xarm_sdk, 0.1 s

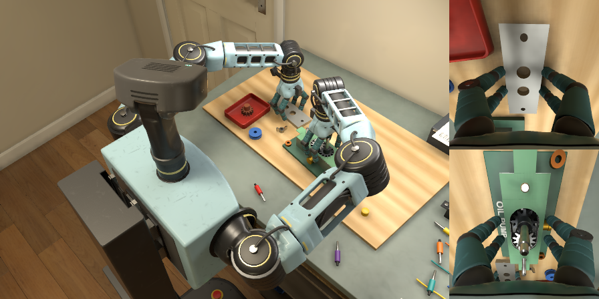R 524 -3 64, 1 0 -100, -100 7 -1, 70, tips 19 -43 132, 19 43 131, -19 43 131, -19 -43 131. L 600 207 26, 0 0 -100, 100 -9 0, 52, tips 19 33 130, 19 -35 131, -19 -35 131, -19 33 131. Base. Camera -168 -531 1033, 37 56 -75, 77 -63 -9
right.set_servo_cartesian([524.3, -3.2, 64.4, -179.6, 0.0, -93.9])
right.set_gripper_position(529)
right.move_thumb(18.5, -43.0, 131.5)
right.move_index(18.6, 42.7, 131.5)
right.move_middle(-18.6, 42.9, 131.3)
right.move_ring(-18.6, -42.8, 131.0)
left.set_servo_cartesian([600.2, 207.2, 26.2, 180.0, 0.2, 84.9])
left.set_gripper_position(397)
left.move_thumb(18.6, 33.1, 130.3)
left.move_index(18.6, -35.2, 130.9)
left.move_middle(-18.6, -35.4, 130.9)
left.move_ring(-18.6, 33.0, 130.9)
base.move(0.0, 0.0, 0.0)

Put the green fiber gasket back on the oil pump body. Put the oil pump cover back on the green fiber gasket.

right.set_servo_cartesian([524.6, -2.8, 79.2, -179.7, 0.0, -93.9])
right.set_gripper_position(532)
right.move_thumb(18.5, -43.2, 131.5)
right.move_index(18.6, 42.9, 131.4)
right.move_middle(-18.6, 44.0, 131.2)
left.set_servo_cartesian([600.5, 207.1, 25.7, 179.8, 0.2, 84.9])
left.set_gripper_position(286)
left.move_thumb(18.6, 17.6, 127.1)
left.move_index(18.6, -8.5, 124.9)
left.move_middle(-18.6, -9.8, 125.1)
left.move_ring(-18.6, 8.1, 124.9)
base.move(0.0, -0.1, 0.0)
